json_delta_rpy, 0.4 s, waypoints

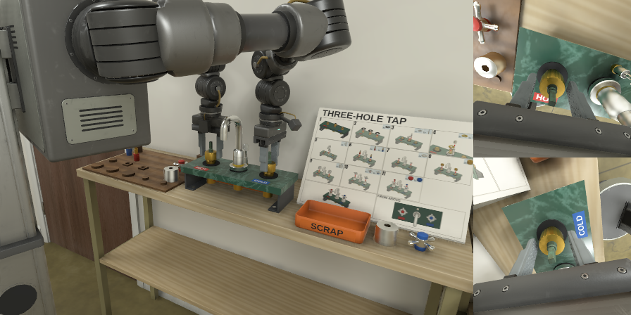R 532 -103 108, 0 0 -100, -96 -27 0, 51. L 464 89 108, 0 0 -100, 38 -93 0, 51. Base. Camera -148 -742 434, 62 72 -31, 76 -65 1

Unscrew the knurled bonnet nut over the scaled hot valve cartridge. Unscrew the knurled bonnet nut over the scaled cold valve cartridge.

{"right": {"position": {"x": 0.3, "y": -0.1, "z": 0.0}, "rotation": {"roll": 0.1, "pitch": -0.1, "yaw": -53.8}}, "left": {"position": {"x": 0.4, "y": 0.3, "z": -0.6}, "rotation": {"roll": 0.0, "pitch": 0.1, "yaw": -54.1}}}
